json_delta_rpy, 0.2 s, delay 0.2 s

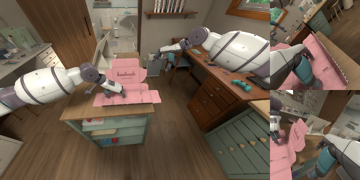R 762 -245 187, 1 20 -98, 74 66 14, 58, tips 21 4 153, 21 111 154, 8 54 93. L 645 83 29, 20 7 -98, 2 100 7, 58, tips 21 -4 153, 21 -111 155, 9 -55 93. Base. Head -6 46. Camera 220 -9 523, 69 -7 -72, -10 -99 0

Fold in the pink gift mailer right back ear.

{"right": {"position": {"x": -7.8, "y": -0.8, "z": -33.5}, "rotation": {"roll": -0.1, "pitch": -0.2, "yaw": 0.1}, "grip": 0.48}, "left": {"position": {"x": -0.4, "y": 0.6, "z": -2.8}}}
